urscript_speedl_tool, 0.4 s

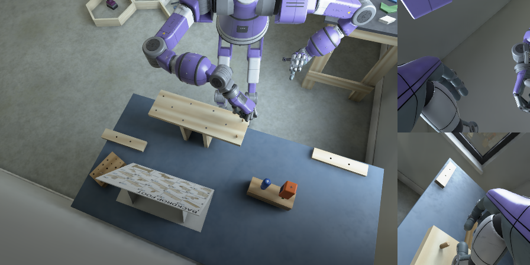R 113 964 500, -4 98 -20, 89 -5 -45, 11, tips 17 28 106, 18 66 107, 7 43 74, -10 40 66. L 340 960 709, -37 2 -93, 15 99 -4, 45, tips 15 -17 124, 21 -76 125, 4 -77 125, -13 -76 122. Base. Camera 1194, -7 91 41, 100 8 0

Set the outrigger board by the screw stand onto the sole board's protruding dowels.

speedl(in_tool([-0.011, 0.003, -0.053, 0.00, 0.00, 0.00]), a=5) # right
rq_move(227) # right
set_thumb([0.000, 0.000, 0.000]) # right
set_index([0.000, 0.000, 0.000]) # right
set_middle([0.000, 0.000, 0.000]) # right
set_ring([0.000, 0.000, 0.000]) # right
speedl(in_tool([0.000, 0.000, 0.000, 0.00, 0.00, 0.00]), a=5) # left
rq_move(136) # left
set_thumb([0.000, 0.000, 0.000]) # left
set_index([0.000, 0.000, 0.000]) # left
set_middle([0.000, 0.000, 0.000]) # left
set_ring([0.000, 0.000, 0.000]) # left
set_base([0.000, 0.000, 0.000])
